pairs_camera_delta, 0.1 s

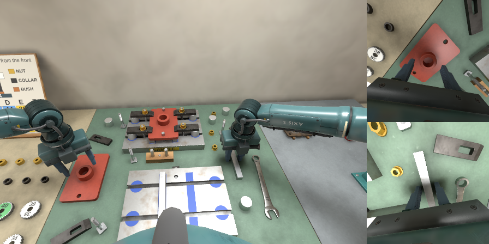R 178 125 635, 0 72 69, 100 -5 5, 34. L -319 136 553, 0 72 69, 84 -38 40, 66. Base. Camera 1404, 0 -72 -69

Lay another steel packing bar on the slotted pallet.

R: position x=+0 y=+0 z=+0 grip=-27
